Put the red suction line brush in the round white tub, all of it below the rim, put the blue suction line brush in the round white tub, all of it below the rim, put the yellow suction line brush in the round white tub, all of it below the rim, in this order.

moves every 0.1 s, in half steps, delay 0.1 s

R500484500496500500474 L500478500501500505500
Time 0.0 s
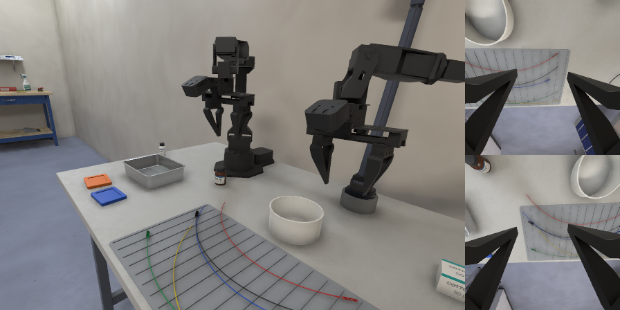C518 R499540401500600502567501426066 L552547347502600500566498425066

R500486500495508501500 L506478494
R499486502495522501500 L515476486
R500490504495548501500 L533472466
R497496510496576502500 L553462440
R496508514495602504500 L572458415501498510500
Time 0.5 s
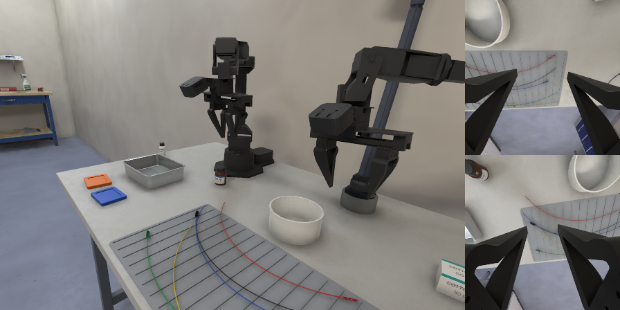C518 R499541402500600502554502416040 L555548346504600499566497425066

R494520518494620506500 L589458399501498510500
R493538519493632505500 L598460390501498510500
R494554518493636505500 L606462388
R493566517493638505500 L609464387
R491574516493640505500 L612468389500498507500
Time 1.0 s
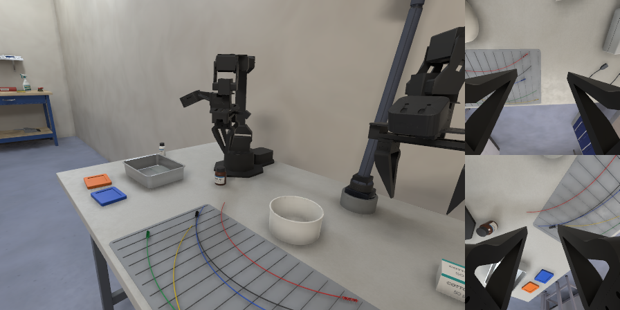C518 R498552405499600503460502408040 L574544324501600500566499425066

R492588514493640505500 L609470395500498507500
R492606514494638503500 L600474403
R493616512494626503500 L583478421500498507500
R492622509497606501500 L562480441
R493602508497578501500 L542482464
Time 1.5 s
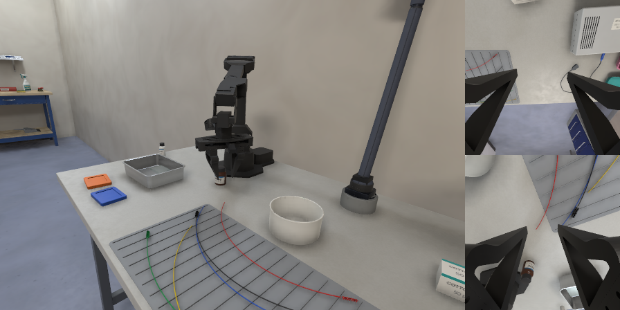C518 R497574408498600502403499477040 L592541306500600501566501425066

R494570503497552501500
R496538502497530501500
L506490497
hold
hold
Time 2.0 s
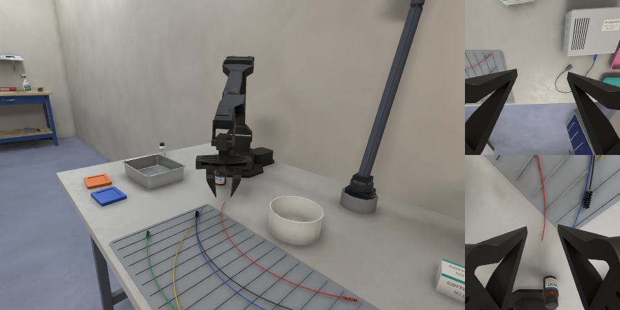C518 R497584409499600502400499500040 L595540304500600501566501425066

R497498498498502499478 L504488498
R496504500
R493516500498504499500
R491534504
R490550506497504501500
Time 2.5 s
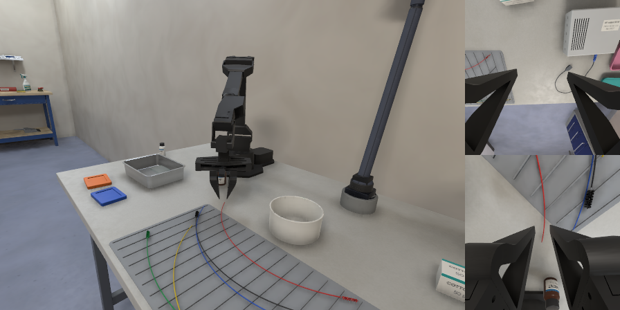C518 R497586409499600502400499501018 L595541304500600501566501425066

R493556505
R494552503
R496538500
R494522499
R495510497
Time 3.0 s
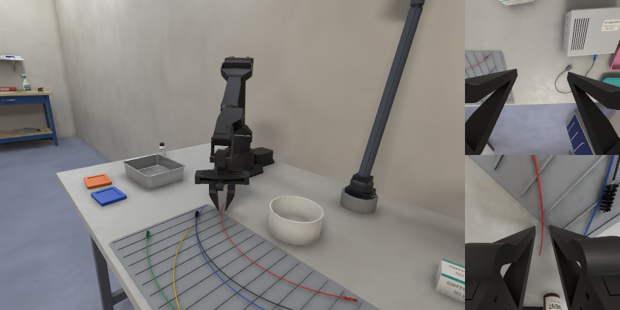C518 R496595410499600502400499501018 L595541304500600501566501425066

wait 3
R497510498
hold
hold
R497510498500502500482
R497508498
R501508498
hold
hold
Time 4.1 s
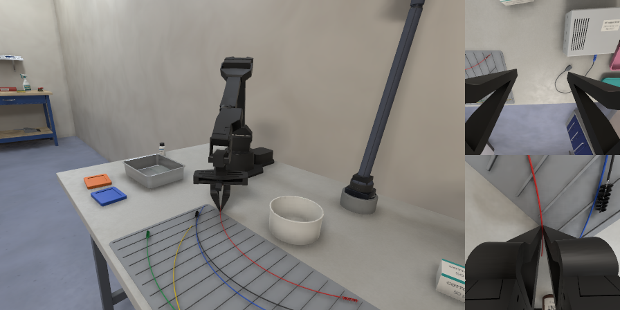C518 R495595410498600501400498502000 L595541304500600501566501425066

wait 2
R504504500
R503496499
R504482500
R503466502
R496448511500496500500
R484430523495488501500
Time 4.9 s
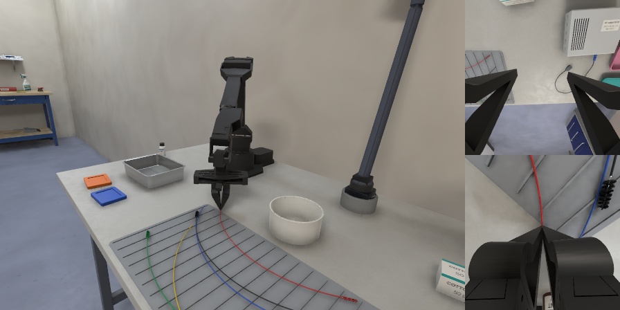C518 R495595411499600504400499503000 L595541304500600501566501425066

R462432554493472500500
R443446592493458500500
R429454618496450500500
R428452629495450501500
R430440628495452501500
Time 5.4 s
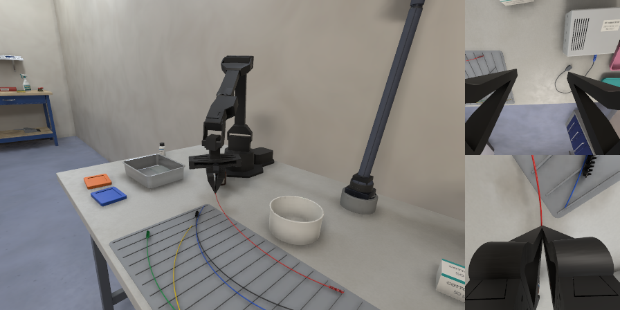C518 R489586423499600503402500481000 L595541304500600501566501425066

R436426622496456502500
R449398596497470501500
R465372565
R481348537
R487332515
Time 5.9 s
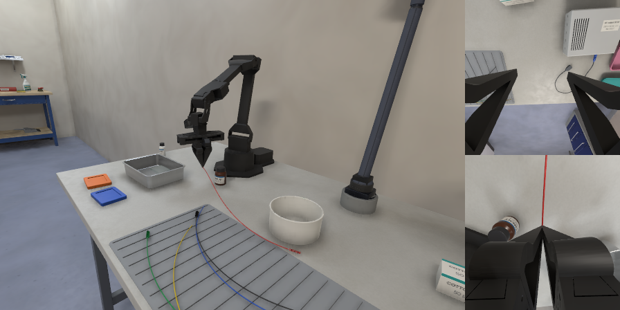C518 R477570447499600503411501454000 L595541304500600501566501425066

R492328507
R498328499
R509328489494498503500
R523330476491498504500
R536336461488496505500
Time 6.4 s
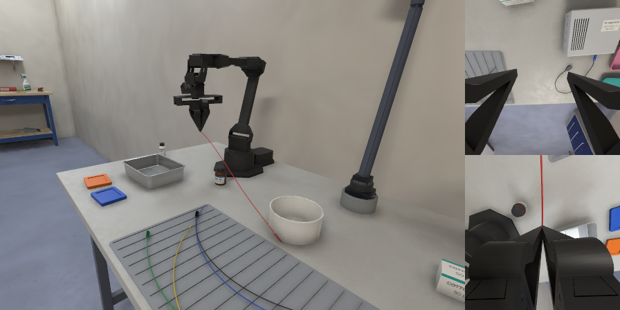C518 R477539447499600503411500454000 L595541304500600501566501425066

R545344450488494505500
R554356439486492504500
R564362433484492504500
R578374429479490504500
R591388430475488504500
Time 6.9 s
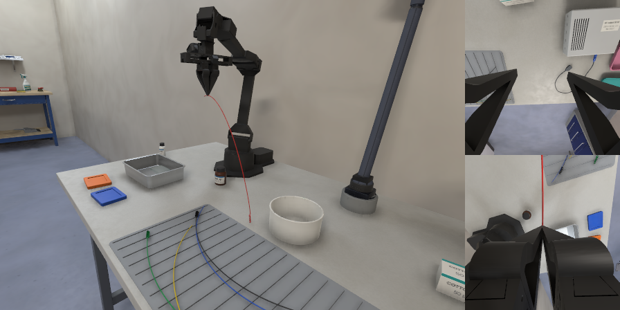C518 R486511437497600495413495452000 L595541304500600501566501425066

R595406432474486506500
R593422436473486507500
R584436442474486506500
R576448449475488507500
R564458456478490506500
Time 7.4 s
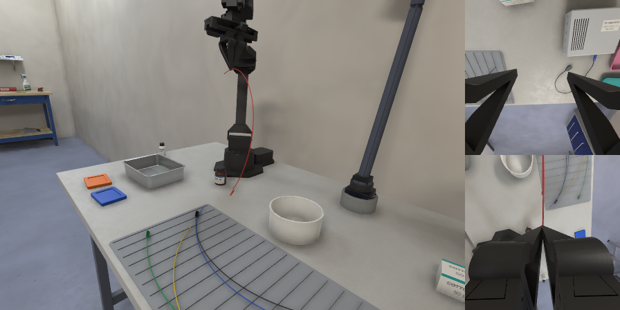C518 R502497425495598482417485446000 L595541304500600501566501425066

R555466465481492505500
R541474473484494504500
R530478480
R517484487490498501500
hold
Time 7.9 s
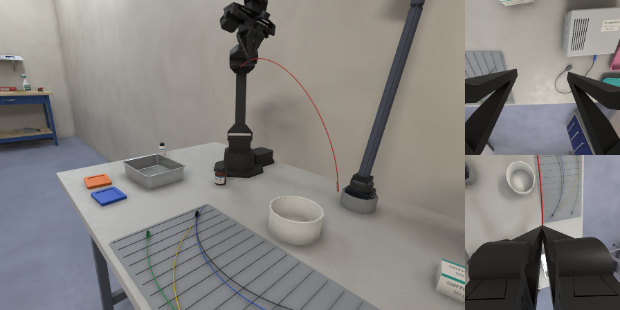C518 R513493418493596472421477443000 L595541304500600501566501425066

hold
hold
R502488501
hold
hold
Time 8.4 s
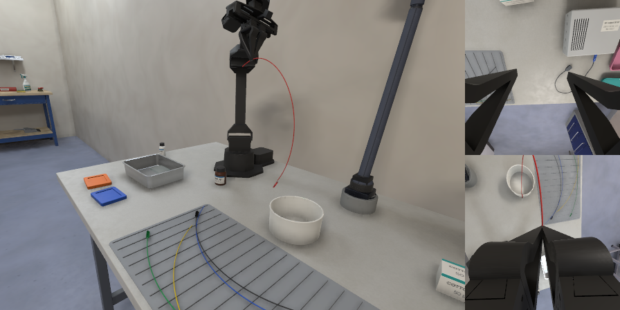C518 R513492417493595471421477443000 L595541304500600501566501425066

hold
hold
hold
hold
hold
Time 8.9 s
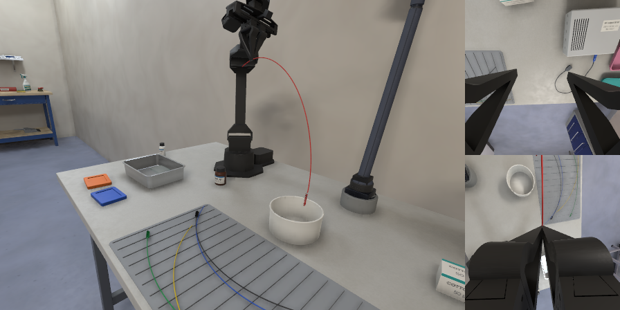C518 R513492417493595471421477443000 L595541304500600501566501425066

hold
hold
hold
hold
hold
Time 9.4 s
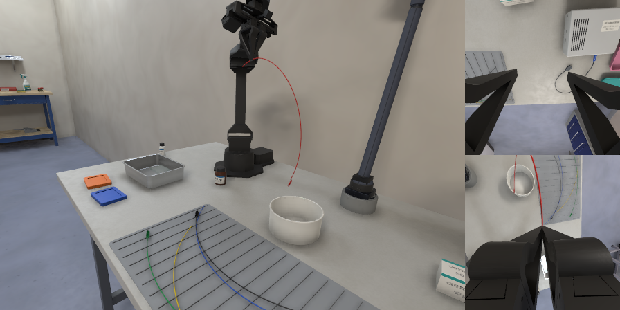C518 R513492417493595471421477443000 L595541304500600501566501425066

hold
hold
hold
hold
hold
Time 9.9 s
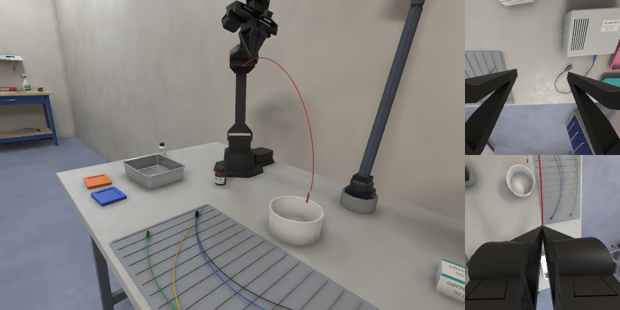C518 R513492417493595471421477443000 L595541304500600501566501425066

hold
hold
hold
hold
hold
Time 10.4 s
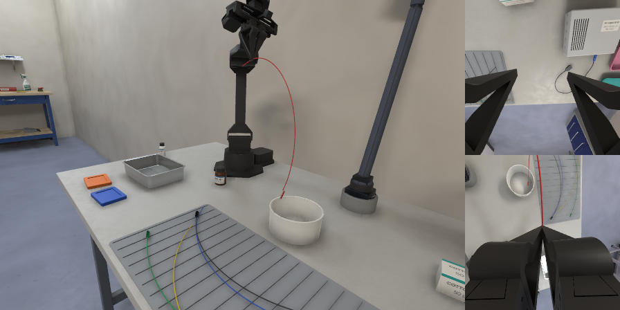C518 R513492417493595471421477443000 L595541304500600501566501425066

hold
hold
hold
hold
hold
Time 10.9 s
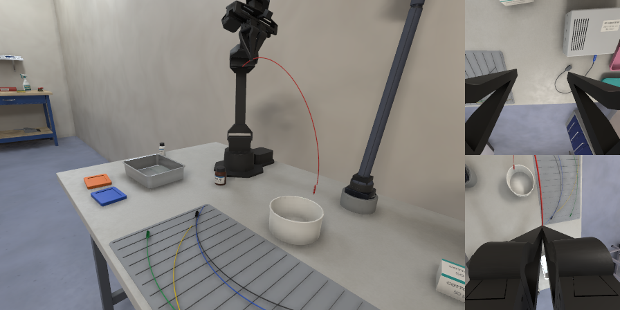C518 R513492417493595471421477443000 L595541304500600501566501425066

hold
hold
hold
hold
hold
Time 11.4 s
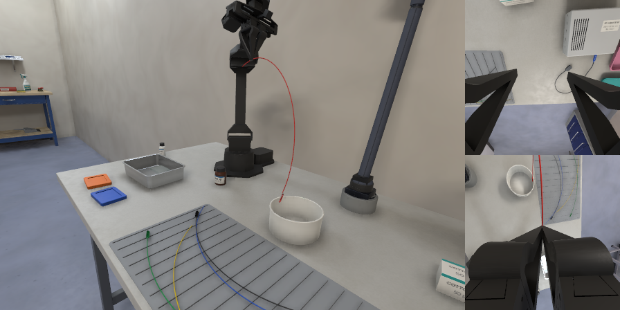C518 R513492417493595471421477443000 L595541304500600501566501425066

hold
hold
hold
hold
hold
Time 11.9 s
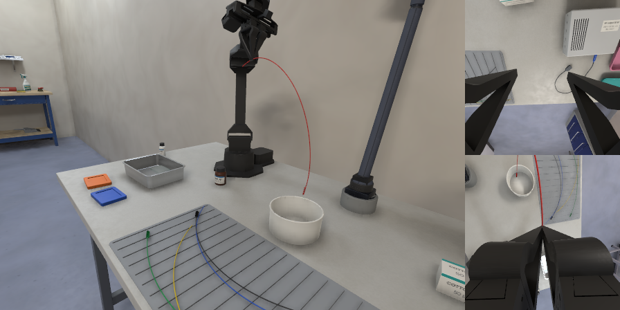C518 R513492417493595471421477443000 L595541304500600501566501425066

hold
hold
hold
hold
hold
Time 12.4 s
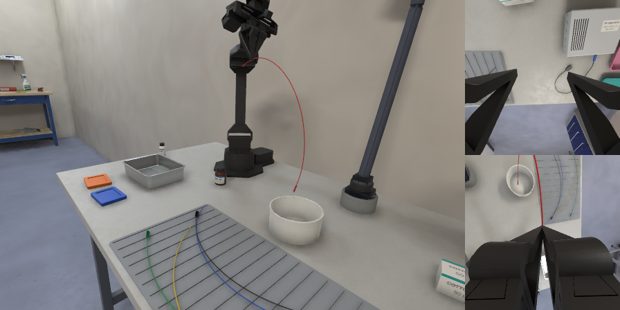C518 R513492417493595471421477443000 L595541304500600501566501425066

hold
hold
hold
hold
hold
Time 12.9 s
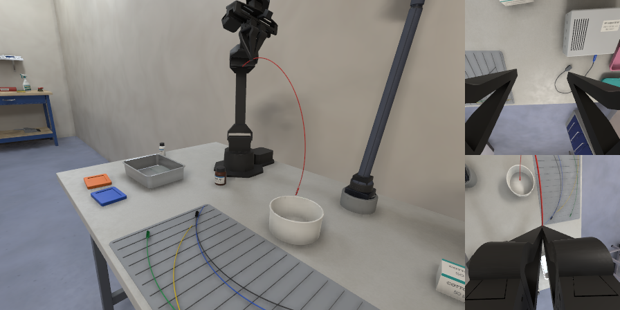C518 R513492417493595471421477443000 L595541304500600501566501425066

hold
hold
hold
hold
hold
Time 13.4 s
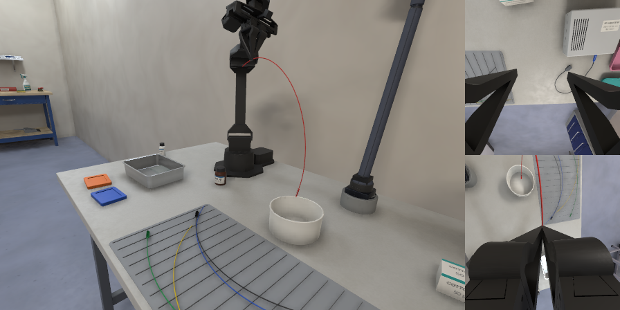C518 R513492417493595471421477443000 L595541304500600501566501425066

hold
hold
hold
hold
hold
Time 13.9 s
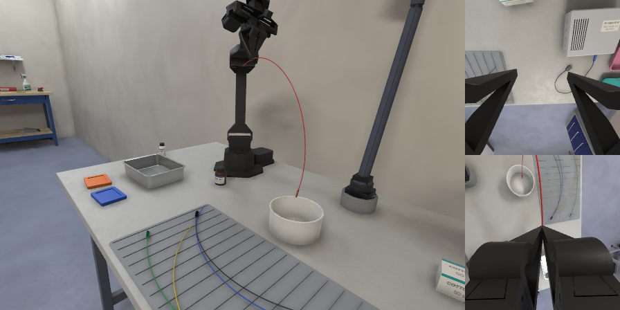C518 R513492417493595471421477443000 L595541304500600501566501425066

R501492503496502500500
R501496503496504500500
R501506503496506500500
R500516504496506500500
R500524507495506501500
R499532509
R499546509
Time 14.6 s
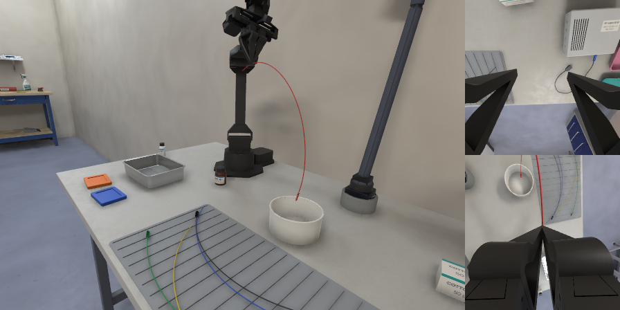C518 R513496417492595471419477446000 L595541304500600501567501425066

R500556507
R501560505
R502558501
R501550487496498511500
R499544465495494525500
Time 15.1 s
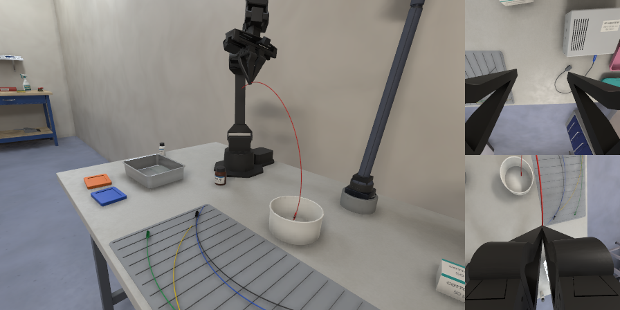C518 R513510417491595471419476447000 L595541304500600501567501425066

R499538435495488541500
R497540408496482555500
R501540390498480563500
R509536385500476564500
R523530396500472556500
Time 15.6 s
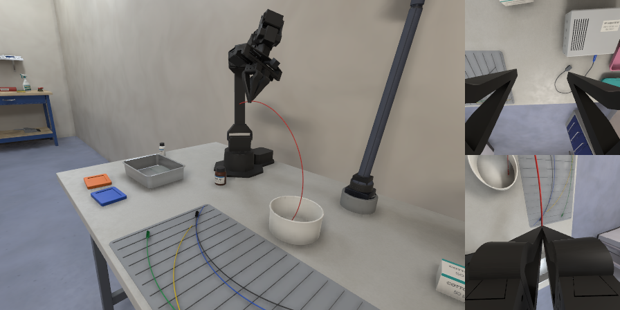C518 R512520403465588469435453440000 L595541304500600501567501425066

R537526408500468544500
R549526420498464531500
R557528425496460523500
R559526430493456517500
R558522436493452512500
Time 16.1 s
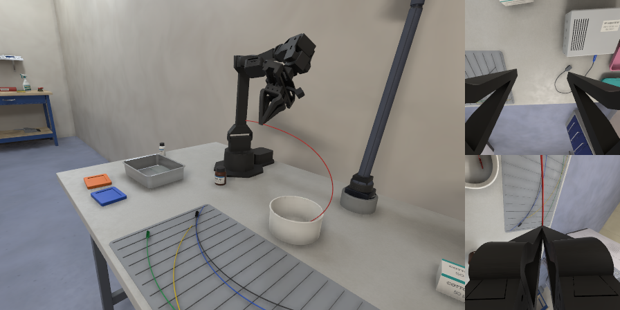C518 R519528387451579463461442429000 L595541304500600501567501425066

R549516452495448513500
R538512466497442512500
R532502481499434513500
R527490493500426512500
R524476502498418511500
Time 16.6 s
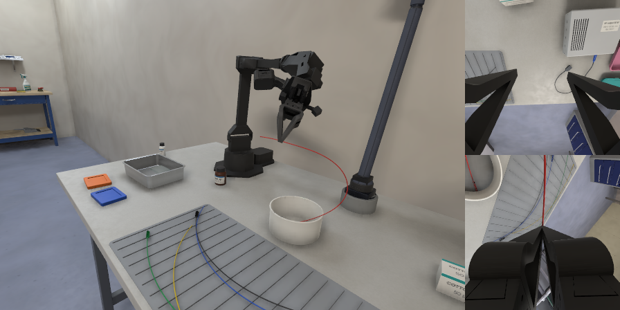C518 R529536377463575445500441419000 L595541304500600501567501425066

R520474505494412510500
R519476507490406510500
R522476510484404512500
R521474512477404512500
R520474514472410509500
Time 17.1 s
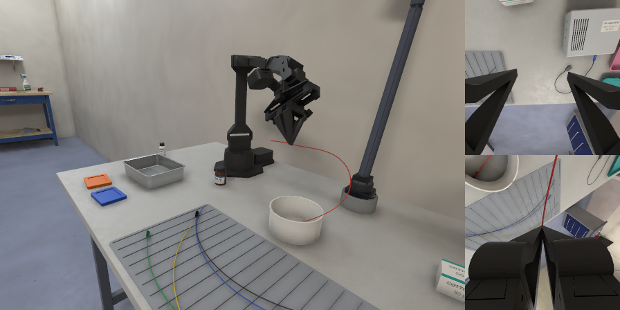C518 R534536378496573432557445438000 L595541304500600501567501425066

R515472513469426505500
R509472512472446500500
R505470507479470497500
hold
hold
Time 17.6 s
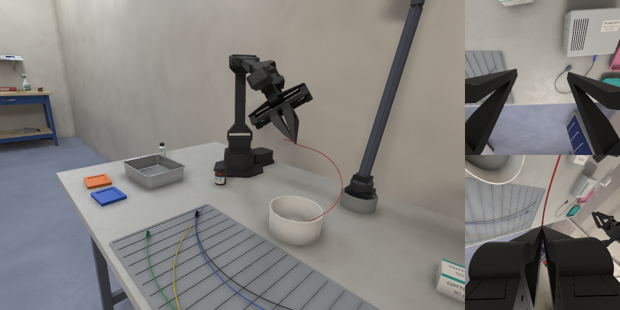C518 R537536380525564427580444477000 L595541304500600501567501425066

hold
hold
R501474503490494497500
R504472505485486494500
R511470509479476488500
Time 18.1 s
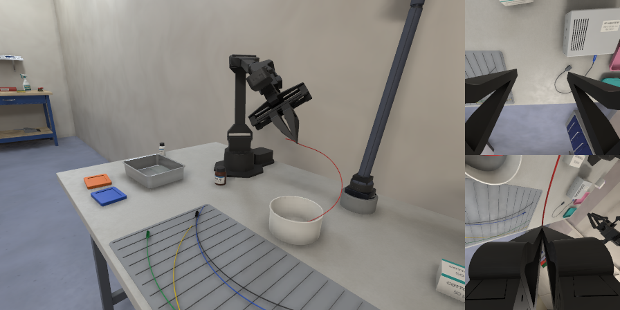C518 R538536380527563427579443479000 L595541304500600501567501425066

R516468512473468480500
R523464513467462469500
R526458515464460458500
R530452515462462450500
R535452516460462445500
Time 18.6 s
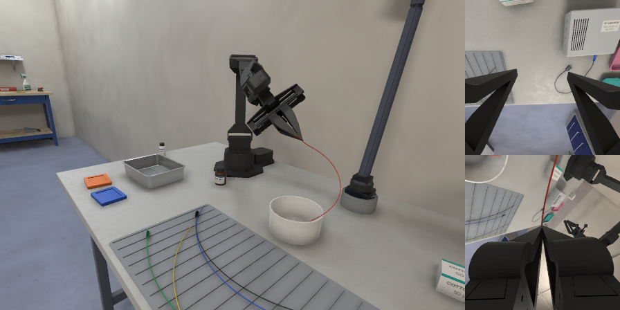C518 R542533383554545429573433513000 L595541304500600501567501425066

R538456515459464444500
R536458514455466442500
R533458515450468446500
R529458514445472452500
R521462512437482468500
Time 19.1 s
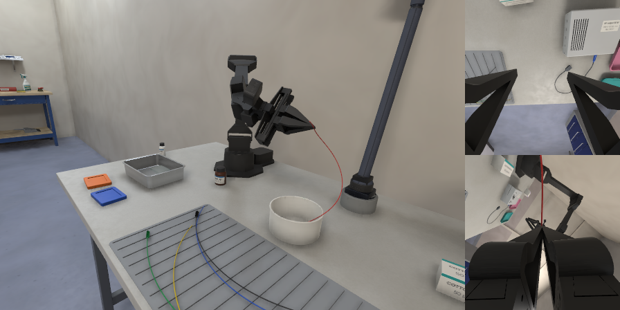C518 R550528386578507438543423547000 L595541304500600501567501425066

R516468509435490485500
R508480507435498509500
R499492502442502529500
R488500497444504544500
R474504492448504553500
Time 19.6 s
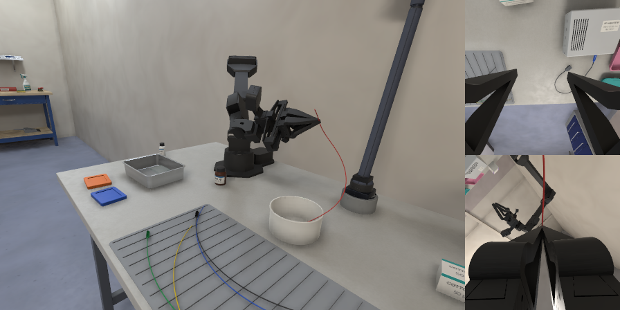C518 R553526388584480450536451579000 L595541304500600501567501425066

R465510489450502559500
R461516487453500561500
R463518488454494564500
R462522490456490565500
R461522491456486565500
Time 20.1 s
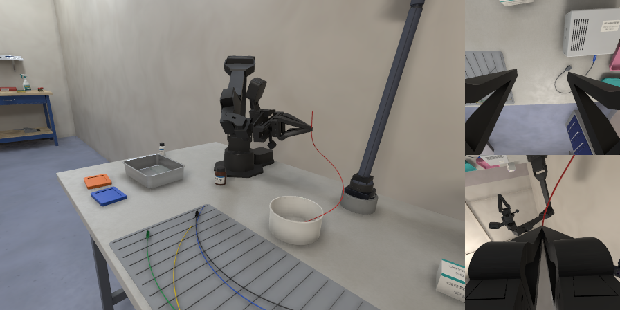C518 R548530387588497453546490588000 L595541304500600501567501425066

R457524491457482563500
R456526488458478561500
R456528488460474562500
R458530489461470560500
R460530489463466560500
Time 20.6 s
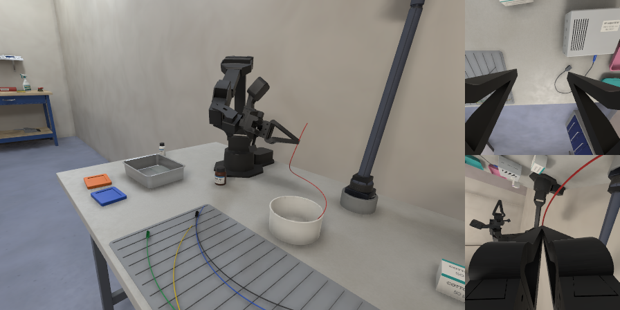C518 R540539386589527463527535590000 L595541304500600501567501425066

R462532490466462554500
R464532491470460552500
R475534495478460543500
R491534499486462531500
R515528506496466514500
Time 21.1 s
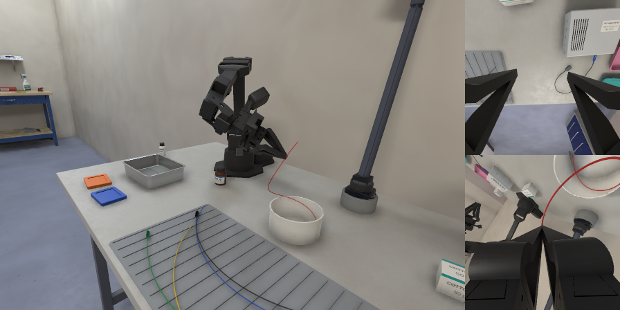C518 R533548385583552479488554584000 L595541304500600501567501425066

R540518511502468501500
R552510514505472491500
R555508513508476486500
R552510509510480487500
R549514503510484494500
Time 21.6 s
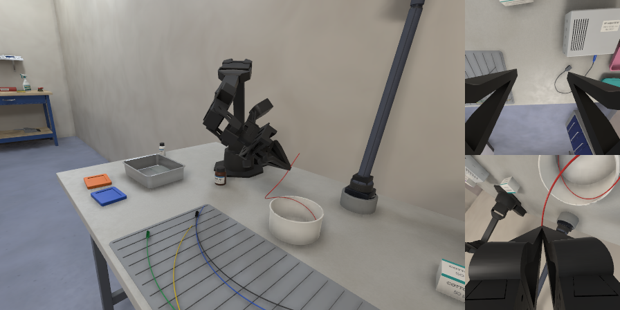C518 R539554387585553496473550582000 L595541304500600501567501425066

R542520494508490507500
R539524485502494520500
R533532480498500531500
R528534475493504540500
R527538474490506545500
